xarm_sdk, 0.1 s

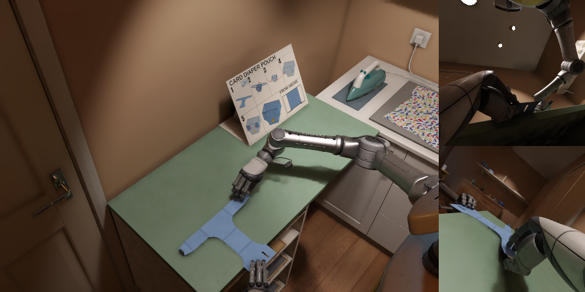R 667 -94 27, -1 53 -85, -2 85 53, 25, tips 15 29 134, 25 70 136, 6 70 135, -11 71 131. L 445 66 1, 65 -76 4, 6 0 -100, 0, tips 17 -43 134, 25 -55 136, 6 -56 135, -12 -54 132. Base. Camera 102 609 1190, 50 -50 -71, -71 -70 0
right.set_servo_cartesian([666.7, -93.8, 27.0, 148.1, -0.1, -178.5])
right.set_gripper_position(205)
right.move_thumb(15.0, 29.0, 134.0)
right.move_index(24.7, 70.2, 135.5)
right.move_middle(6.3, 70.3, 135.5)
right.move_ring(-11.1, 71.2, 131.4)
left.set_servo_cartesian([444.8, 65.7, 1.4, -87.8, 2.9, -139.0])
left.set_gripper_position(0)
left.move_thumb(17.3, -43.0, 134.0)
left.move_index(24.9, -55.4, 135.8)
left.move_middle(6.2, -55.7, 134.8)
left.move_ring(-11.5, -54.3, 132.4)
base.move(0.0, 0.0, 0.0)

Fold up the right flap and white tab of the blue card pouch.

right.set_servo_cartesian([667.0, -93.9, 26.5, 148.2, -0.1, -178.5])
right.set_gripper_position(179)
right.move_thumb(14.5, 33.0, 133.0)
right.move_index(24.7, 67.1, 135.0)
right.move_middle(6.3, 68.4, 134.9)
right.move_ring(-11.2, 71.0, 131.4)
left.set_servo_cartesian([445.4, 66.0, 0.7, -87.8, 2.7, -138.9])
left.set_gripper_position(2)
left.move_thumb(18.3, -63.2, 126.1)
left.move_index(22.1, -43.1, 130.7)
left.move_middle(5.7, -51.2, 132.7)
left.move_ring(-11.2, -49.0, 130.0)
base.move(0.1, -0.1, 0.0)
